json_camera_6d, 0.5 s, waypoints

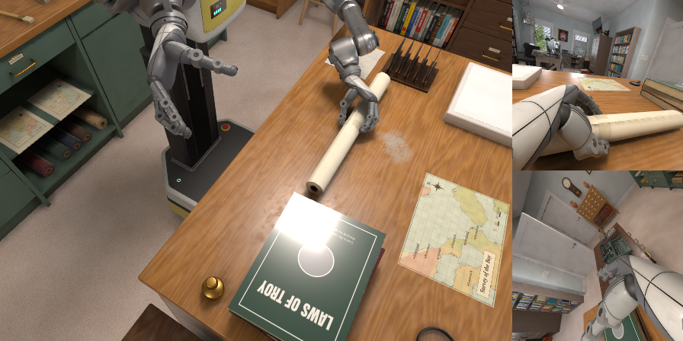R -82 -117 584, 77 59 -25, -62 79 -6, 104, tips 9 -10 133, 25 112 135, 7 113 135, -11 113 131. L 288 -134 1094, -30 94 15, -84 -33 43, 46, tips 13 -19 134, 25 -80 136, 6 -82 135, -11 -78 131. Camera 857, 0 -57 -82
{"right": {"position": [-0.082, -0.117, 0.584], "rotation": [-0.160, -0.200, -0.967, -0.616, 0.785, -0.060], "gripper": 0.104, "thumb": [0.009, -0.010, 0.133], "index": [0.025, 0.112, 0.135], "middle": [0.007, 0.113, 0.135], "ring": [-0.011, 0.113, 0.131]}, "left": {"position": [0.288, -0.134, 1.094], "rotation": [-0.458, -0.003, -0.889, -0.838, -0.332, 0.433], "gripper": 0.046, "thumb": [0.013, -0.019, 0.134], "index": [0.025, -0.080, 0.136], "middle": [0.006, -0.082, 0.135], "ring": [-0.011, -0.078, 0.131]}}

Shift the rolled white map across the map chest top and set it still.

{"right": {"position": [-0.082, -0.117, 0.585], "rotation": [-0.160, -0.201, -0.966, -0.616, 0.785, -0.061], "gripper": 0.104, "thumb": [0.009, -0.010, 0.133], "index": [0.025, 0.112, 0.135], "middle": [0.007, 0.113, 0.135], "ring": [-0.011, 0.113, 0.131]}, "left": {"position": [0.254, -0.141, 1.060], "rotation": [-0.459, -0.002, -0.888, -0.838, -0.332, 0.433], "gripper": 0.031, "thumb": [0.014, -0.036, 0.131], "index": [0.024, -0.069, 0.134], "middle": [0.006, -0.077, 0.134], "ring": [-0.011, -0.075, 0.130]}}
